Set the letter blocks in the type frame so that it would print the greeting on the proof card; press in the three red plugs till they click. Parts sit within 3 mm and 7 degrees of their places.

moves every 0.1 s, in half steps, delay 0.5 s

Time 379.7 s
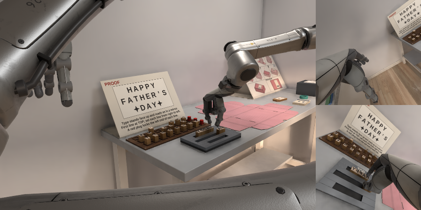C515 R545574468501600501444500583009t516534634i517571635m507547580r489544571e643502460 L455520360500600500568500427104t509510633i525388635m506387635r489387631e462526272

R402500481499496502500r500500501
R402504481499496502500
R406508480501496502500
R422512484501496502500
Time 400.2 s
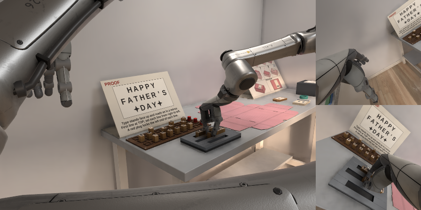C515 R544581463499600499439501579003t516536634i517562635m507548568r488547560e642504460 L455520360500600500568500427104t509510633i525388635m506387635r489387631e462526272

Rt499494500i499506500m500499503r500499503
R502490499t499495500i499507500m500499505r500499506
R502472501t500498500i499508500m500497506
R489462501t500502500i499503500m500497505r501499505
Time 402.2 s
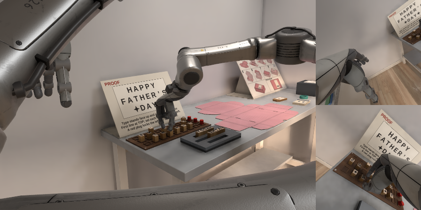C515 R503577468501600499436501577010t515532634i516569635m507546579r489544571e606509454 L454520360500600500568500427104t509510633i525388635m506387635r489387631e462526272

hold
R499506504500498500500
R497514505
R499518504
R501518502t500501500
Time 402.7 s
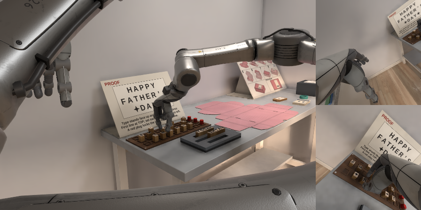C515 R502577469500600500436500577010t515532634i516569635m507547580r489544571e605509454 L455520360500600500568500427104t509510633i525388635m506387635r489387631e462526272

R504514501t501505500i501496500
R502506499
R502500499t501504500
Rt501504500i500496500
Rt500503499i500497499
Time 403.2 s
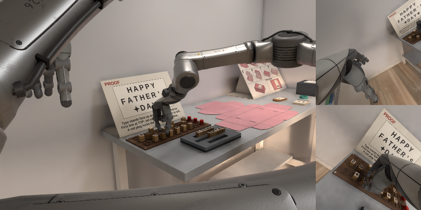C515 R501580470500600500436500577010t515532634i516569635m507547580r489544571e604511454 L455520360500600500568500427104t509510633i525388635m506387635r489387631e462526272

R504496501t501511497i501489497m500500497r500500498
R504482501t502518493i503483493r500500497
R504466499t502520492i503481492m500500496r500500497
R511454497t502521492i504480492m500500497r500500497
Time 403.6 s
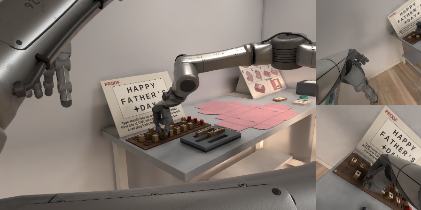C515 R501582470500600500436500577004t516536634i517566635m507547580r489544571e604512454 L455520360500600500568500427104t509510633i525388635m506387635r489387631e462526272

R524452494500502500500t502520493i503481493m500500497r500500497
R553462487t501520493m500500497r500500497
R580476479500502500500t502520493m500500497r500501497
R595490475498502499500t501520493m500500497r500501497
R597496476498502499500t502520493m500500497r500501497
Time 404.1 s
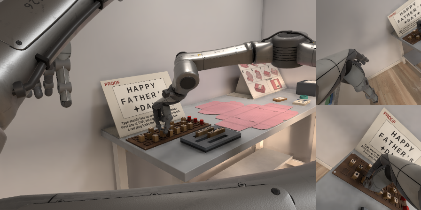C515 R501579470500600500436500577002t516538634i517564635m507547577r489544568e604511454 L455520360500600500568500427104t509510633i525388635m506387635r489387631e462526272

R595500475499502498500t502520493m500500497r500501497
R593504475499504498500t501520493m500500497e570482508
R582508478t501520493m500500497r500501499
R567516482t501520493m500501498r500501499 L502498499
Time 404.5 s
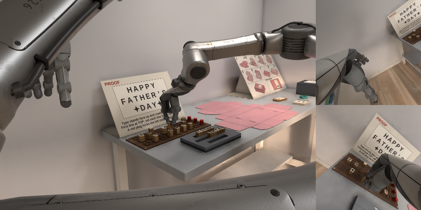C515 R509571468500600500437499577002t517538634i517564635m507548574r489544565e614504456 L454520360500600500568500427104t509510633i525388635m506387635r489387631e462526272

R540530490499502498500t501520493
R517538496t501520493
R504526499t501520493
Rt501519493i504480492
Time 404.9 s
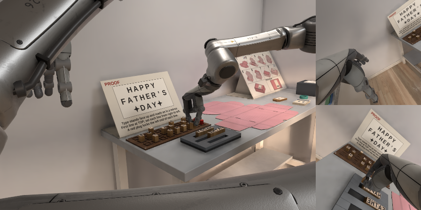C515 R531571462499600501438499579002t517538634i517564635m507548570r489545561e631500459 L455520360500600500568500427104t509510633i525388635m506387635r489387631e462526272

Rt501519493
Rt501519493
Rt501519493
Rt501520493
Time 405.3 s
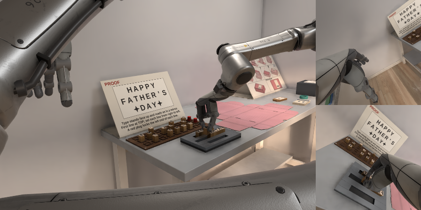C515 R540576460500600500439500579002t517538634i517564635m507549568r489546560e638501460 L455520360500600500568500427104t509510633i525388635m506387635r489387631e462525272

Rt501520493
Rt501519493
Rt501519493
R502502501495506495500t501519493
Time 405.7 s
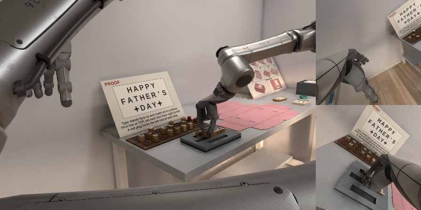C515 R540578460500600500439500579002t517538634i519564635m507549568r489546560e637502460 L455520360500600500568500427104t509510633i525388635m506387635r489387631e462525272

R501504502492512492500t502519493
R501506502497510495500t502519493
R501506502504504501500t502519493
R504508499507502506500t502519493
R507508498509500506500t502520493
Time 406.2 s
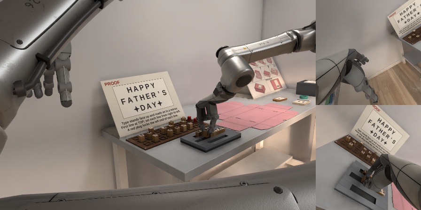C515 R540578460500600499440501580002t517538634i519564635m507549568r489546560e637502460 L455520360500600500568500427104t509510633i525388635m506387635r489387631e462525272

R506508500507500506500t502520493
R506508500t502515495i501485495
Rt501505499i500495499
R505500497502500501500t500499500i500501500
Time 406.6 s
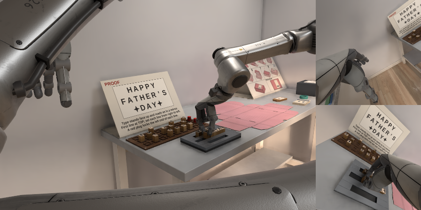C515 R540579460503600498444503583002t516538634i519564635m507549568r489546560e635502460 L455520360500600500568500427104t509510633i525388635m506387635r489387631e462525272

R505500497
Rt500499500
Ri500500499
Rt499497500i500502500
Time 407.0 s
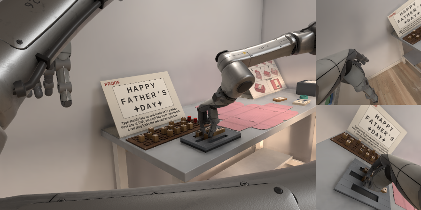C515 R541581460499600502445498583002t516538634i519564635m507549568r489546560e636503460 L455520360500600500568500427104t509510633i525388635m506387635r489387631e462525272

Rt499494500i499505500m500499503r500499503
R502488499t499494500i498507501m500499506r500499506
R502472499i498507500m500500506r500499507
R491464504500498500500t500501500i498503500m500500506r500499506
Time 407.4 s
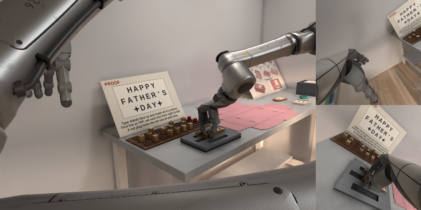C515 R541581460499600503445497583005t516536634i519566635m507549568r489546560e636503460 L455520360500600500568500427104t509510633i525388635m506387635r489387631e462525272

R472466511498496499500i499498500m500500502r500498504
R448476524498496499500i499496500m500500502r500499503
R425488534500496500500i500496500m500500502r500499502
R411496539500496500500r500500502
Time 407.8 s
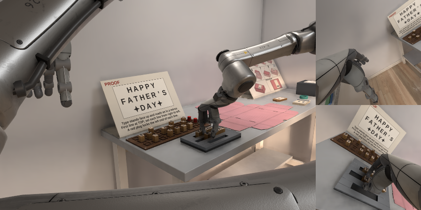C515 R541580460499600502445497583013t515530634i518571636m507548572r489545564e636503460 L455520360500600500568500427104t509510633i525388635m506387635r489387631e462525272

R409498539499496502500m499500502
R411498541499494502500m499500502
R411498541499494502500
R411500541501496502500m500500502
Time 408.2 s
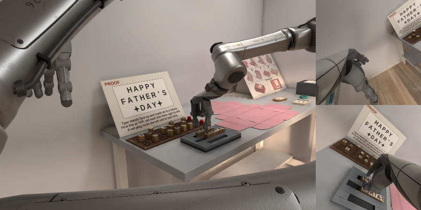C515 R533574463500600501443499582011t515532634i516571635m507548576r489544570e633501459 L455520360500600500568500427104t509510633i525388635m506387635r489387631e462525272

R411506541501496502500
R420512537501496502500
R436514531501496502500
R457512522501496502500
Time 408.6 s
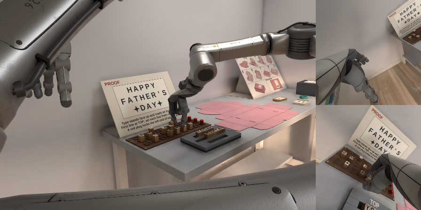C515 R514574472501600500440501580010t516532634i517570635m506547578r489544571e617505457 L455520360500600500568500427104t509510633i525388635m506387635r489387631e462525272

R477508510
R493502504
R499500502
hold
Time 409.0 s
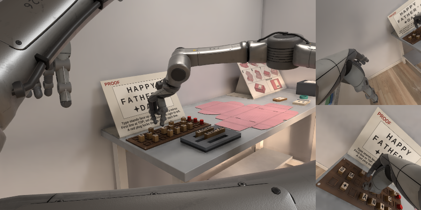C515 R496576480501600499437502578010t516532634i517570635m507547580r489544571e600512452 L454520360500600500568500427104t509510633i525388635m506387635r489387631e462525272

hold
hold
hold
R499504502
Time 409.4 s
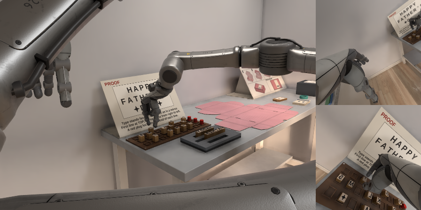C515 R491577482501600499436501577010t516532634i517570635m507547580r489544571e593516448 L455520360500600500568500427104t509510633i525388635m506387635r489387631e462525272

R497512505
R498518506
R501518502501502502500t500502500i500498500
R504512501t501505500i500495500
R504506499
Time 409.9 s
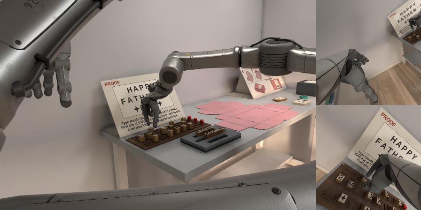C515 R490577483500600500436500577010t516532634i517570635m507547580r489544571e593516448 L455520360500600500568500427104t509510633i525388635m506387635r489387631e462525272

Rt501505500i501495500
Rt500501500i500499500
Rt500508497i501491497m500500499r500500499
R502496499t501516494i502484494m500500496r500500497
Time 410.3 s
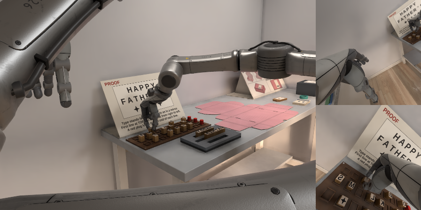C515 R489581484500600500437500577009t516533634i517569636m507547580r489544571e591518448 L454520360500600500568500427104t509510633i525388635m506387635r489387631e462525272

R502482499t502521492i504479492
R504464499t502520492m500500497r500500497
R512454495t502520493m500500497r500500497
R522452487t502520493i502480492m500500497r500500497
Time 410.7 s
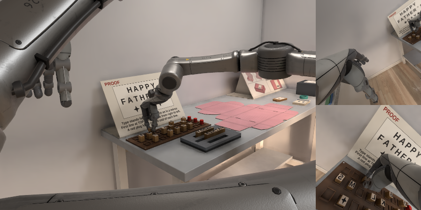C515 R490582484499600500437500577004t516536635i517566636m507547580r489544571e592519448 L455520360500600500568500427104t509510633i525388635m506387635r489387631e462525272

R551462472t502519494m500500497r500500497
R579474457498502499500t502519493m500500497r500501497
R596488450t502520493m500500497r500501497
R596494448499502498500t502520493m500500497r500501497
